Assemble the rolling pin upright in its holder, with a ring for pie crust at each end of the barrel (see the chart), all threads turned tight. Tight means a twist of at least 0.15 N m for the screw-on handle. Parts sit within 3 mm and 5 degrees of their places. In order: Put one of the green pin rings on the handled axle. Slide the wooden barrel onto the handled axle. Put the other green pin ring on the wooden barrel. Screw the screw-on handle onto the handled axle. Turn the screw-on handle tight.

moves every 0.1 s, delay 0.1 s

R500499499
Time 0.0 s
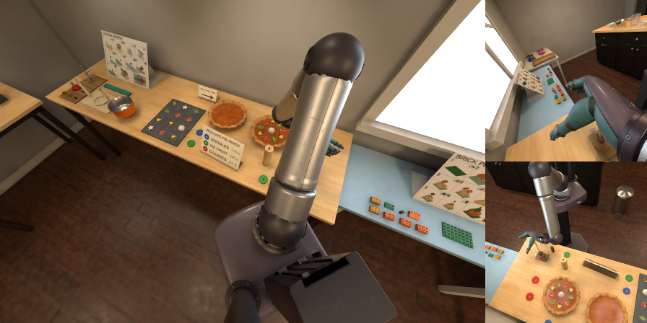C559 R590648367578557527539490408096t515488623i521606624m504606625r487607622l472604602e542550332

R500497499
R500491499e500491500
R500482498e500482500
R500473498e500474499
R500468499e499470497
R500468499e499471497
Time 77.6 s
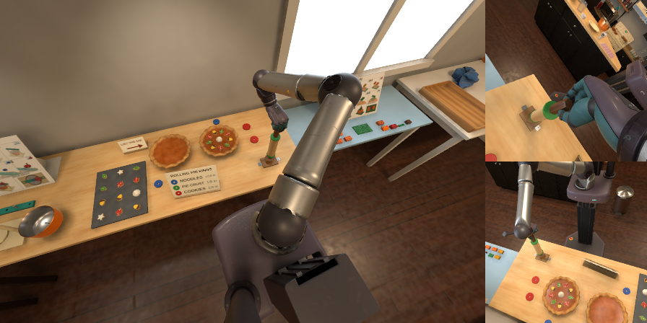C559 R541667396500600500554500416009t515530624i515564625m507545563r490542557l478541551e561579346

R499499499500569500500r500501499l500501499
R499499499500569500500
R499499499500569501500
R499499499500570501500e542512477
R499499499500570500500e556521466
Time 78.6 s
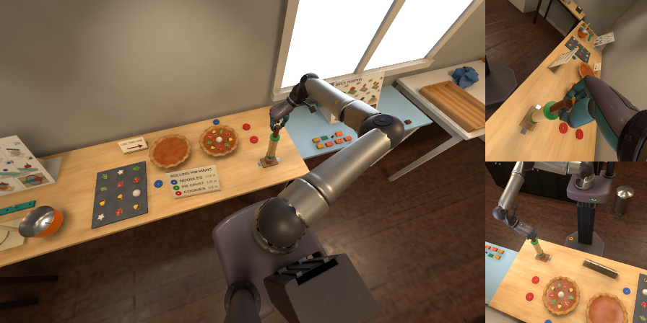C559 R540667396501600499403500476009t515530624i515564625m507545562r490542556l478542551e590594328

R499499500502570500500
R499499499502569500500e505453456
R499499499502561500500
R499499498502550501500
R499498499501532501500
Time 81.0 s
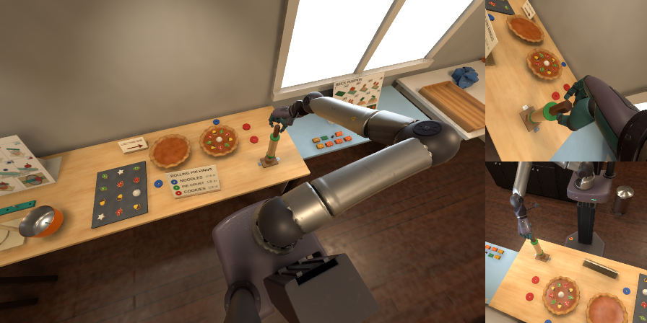C559 R540667397500600500420500560022t515521624i515572625m507544567r490543560l478540554e598582309

R499500498500432501500l501499504
R499500498500431501500r500499503l500501503
R499499498500431500500m500500502r500500502l500500502
R499499497500431500500r500500502l500500501
R499499497499431499500
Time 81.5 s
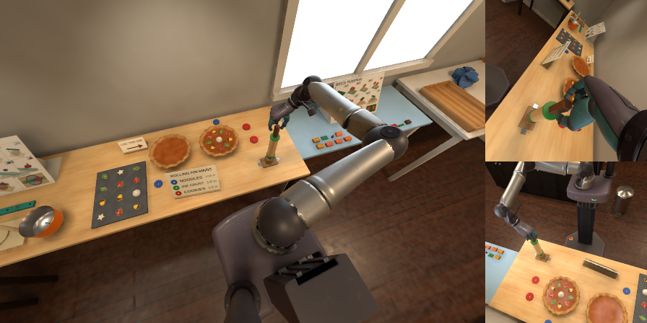C559 R540667396500600501408500461023t515521624i515573625m506544574r490540565l478539559e591602330

R499499497499431499500
R499498498499430499500e454487539
R500498499500430499500e450467534
R500498499500430499500e447449525
R501497499500431499500e449444516
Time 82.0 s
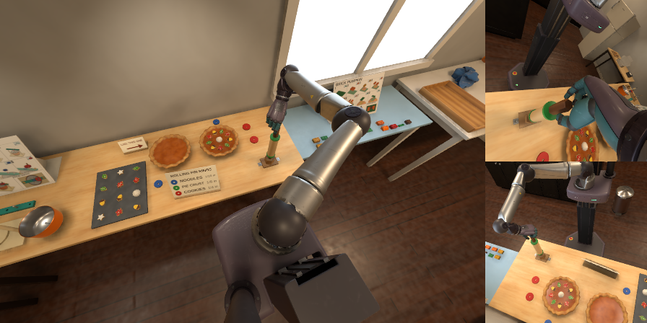C559 R540667396499600501483500401022t515521624i515573625m506544574r490540566l478539560e572594345

R501497498500431499500e455446507
R501498498500431499500
R501498499500431499500
R502499499500431499500
R501498500500431499500
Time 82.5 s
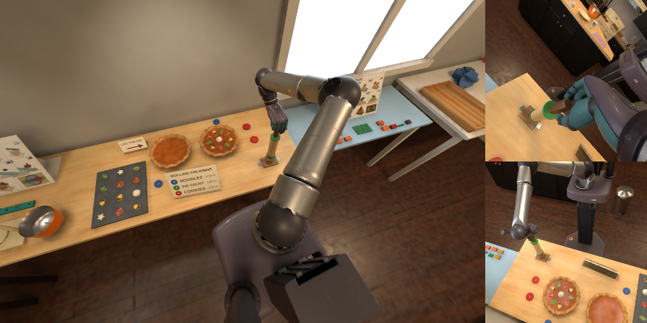C559 R541667396499600501566501425022t515521624i515573625m506544574r490540566l478539560e561579346

R500499500500431500500
R500499499500431500500
R499499499500432500500
R499499499500432499500e525477463
R499499499500431499500
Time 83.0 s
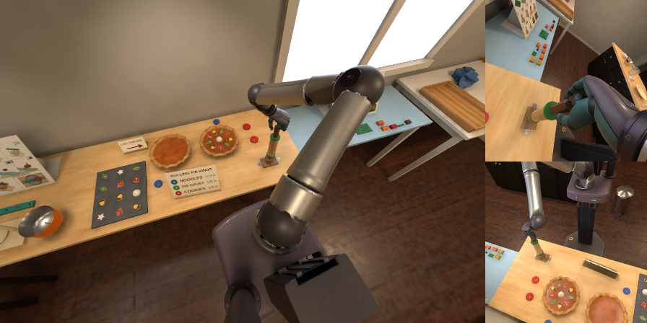C559 R541667397499600500597501523022t515521624i515573625m506544574r490540566l478539560e567565333

R499499499500432500500
R499499498500440500500e531490459
R499499498501451500500t500505500i500495500
R499499499501467501500t500511500i500489500
R500499500501481501500
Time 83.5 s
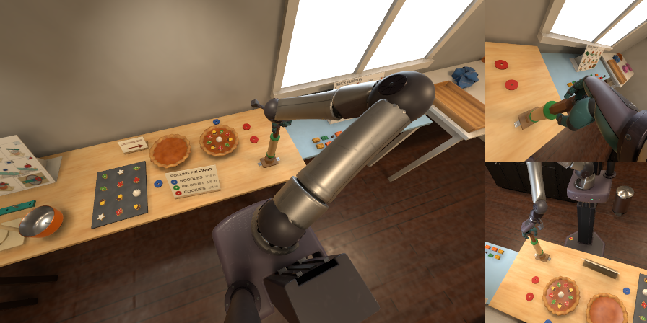C559 R541667397501600499545500589019t515523624i515571625m506544574r490540566l478539560e578561319

Rt500501500i500499500
R500499499500499500500t501505498i501495498m500500498r500501499l501500499
R500499499500513500500t501512496i502488496m500500497r500500497l501500497
R500499499500528500500t502515496i502486496e488503518
R500499499500545500500t501514496m500500497r500500497l501500497
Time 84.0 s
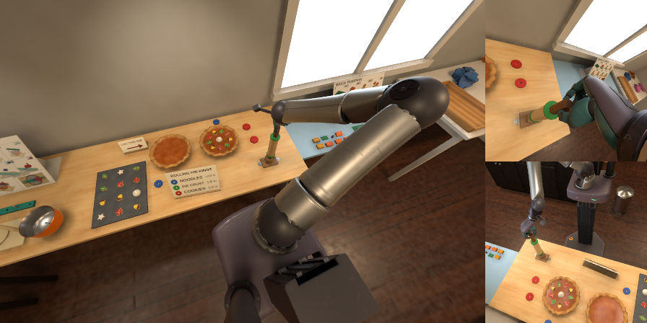C559 R541667397500600500542500591009t515530623i516564624m506544572r490540564l479539558e577561319

R500499499500558500500t502515496i501487496m500500497r500500497l501500497
R500499498500566499500i501487496m500500497r500500497e469514544
R500499497500569499500m500500497r500500497l500500498
R500499497500570499500m500500497r500500497l500500498
R500499497499570499500
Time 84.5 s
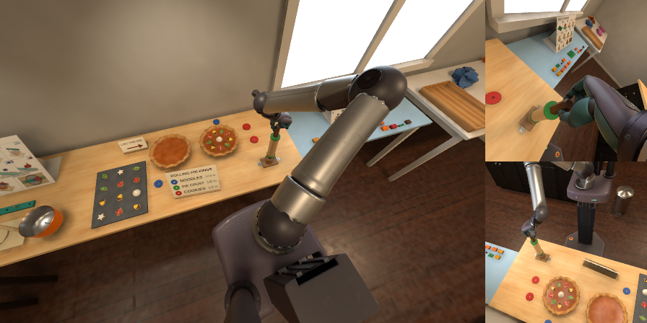C559 R541667397499600501596501529009t514530624i515564625m506544568r491540559l479539554e566566335

R499499497499570499500t503515496m500500497r499501498l500501498e481529533
R498499497499570500500
R498499497499570500500
R499499497499570500500i502486496m500501498r500502499l500501499
R499499498499569500500
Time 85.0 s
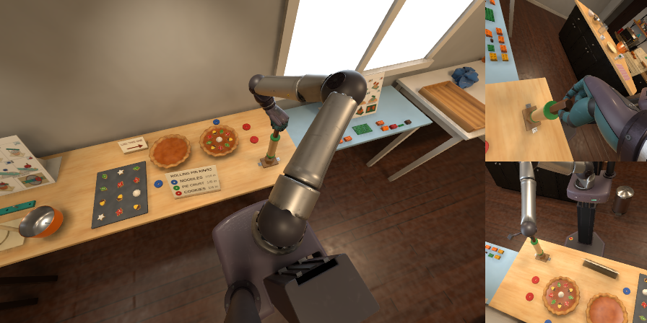C559 R541667396500600501576501435009t515530624i515564625m506544564r490540557l479540552e561578346

R499499498499569500500
R498499498500569500500
R499499498500569500500
R499499499500570500500
R499500499500570500500e542513477
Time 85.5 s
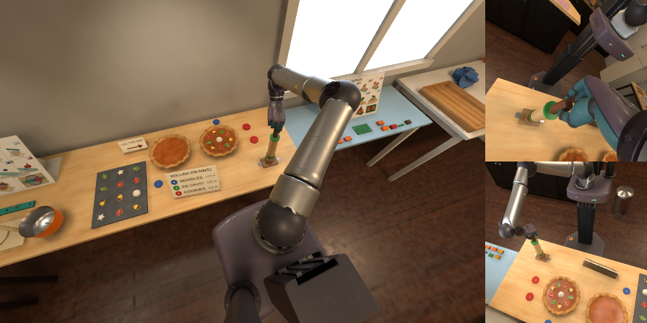C559 R540667396500600501487501401009t515530624i515564625m506545563r490542556l478541551e567584345

R499500499500570500500e555522467
R499500499500569501500e565533456
R499499500500570501500e566538447
R499499500501570501500e557526443
R499499500501570501500
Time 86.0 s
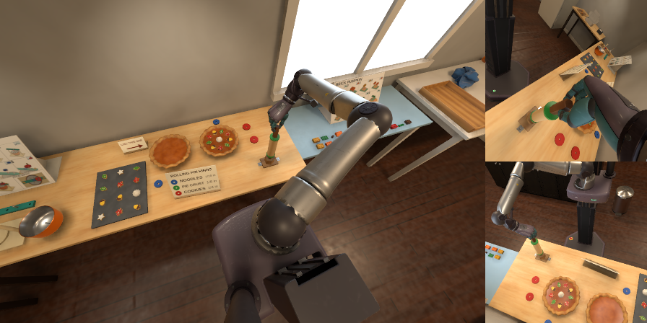C559 R540667396501600499410501457009t515530624i515564625m506545563r490542556l478541551e590594328

R499499500501570500500e532487443
R499499500501570500500e520471448
R499499500502568500500
R499499499502560501500
R499499498502550501500
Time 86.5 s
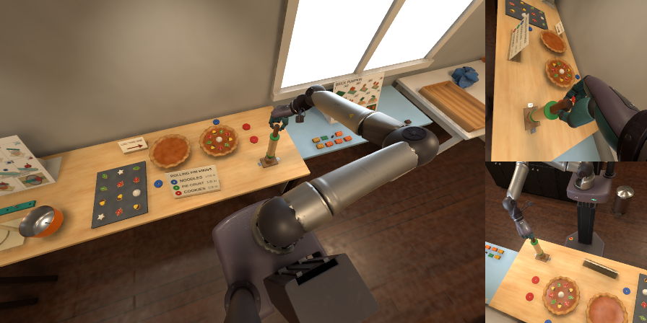C559 R540667397501600499410501544009t515530624i515564625m506545563r490542556l478541551e598587312

R499499498501532501500
R499499499501517500500
hold
hold
hold
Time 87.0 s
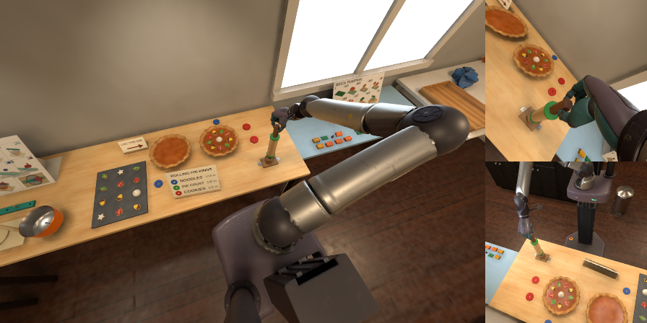C559 R540667397500600500440500580009t515530624i515564625m506545563r490542556l478541551e591569309

hold
R499499498500498500500t500508498i501493498
R499499498500497500500t501500500i500499500
R500499499t500498500i500502500
R500499499500496500500t500496500i500504500
R500499499500486500500t500493500i500507500m500500502r500499502l500499502
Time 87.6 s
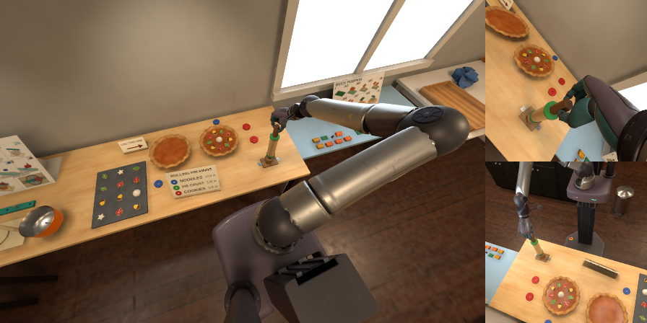C559 R540667397500600500438500578013t515528624i515566625m506545563r490542556l478541551e592570309

R499499499500473500500t500493500m500499507l500499505
R499500499500456500500m500498508r500499506l500499504
R499499499500443500500t500498500m500499507r500499504
R499500498500435501500i500501500m500500505l500500502
R499499498500432501500m500500502r500500502
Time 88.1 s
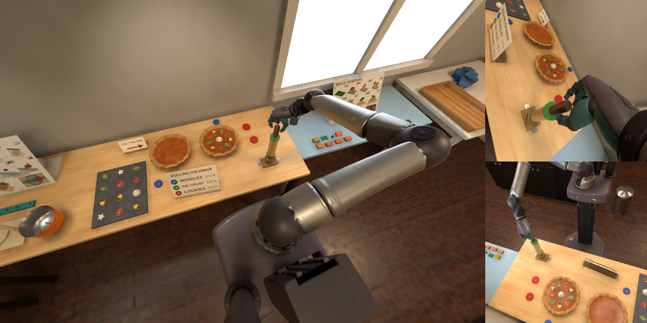C559 R540667397501600500407501537022t515521624i515572625m506543571r490540562l478540555e599592314

R499500497500431501500m500500502r500500502
R499499497500431500500r500500502l501500502
R499499497500431500500r500500502
R499499498499431500500r500500502
R499499498499431499500r500500502l500500501
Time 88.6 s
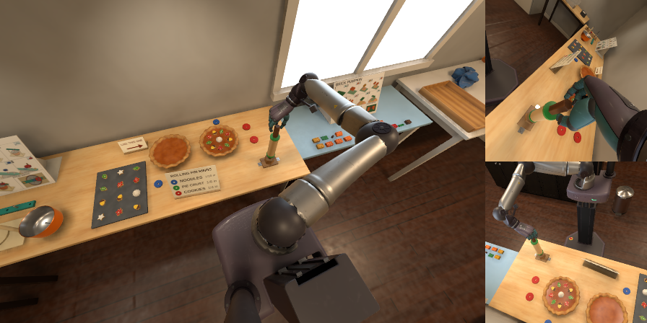C559 R540667396499600501418500443022t515520624i515573625m506543574r490540565l479540558e587602334

R499499498499431499500e454487539
R500498498500431499500e451467533
R500497498500431499500e450452524
R501497499500431499500e451446516
R501498499500431499500e455446507
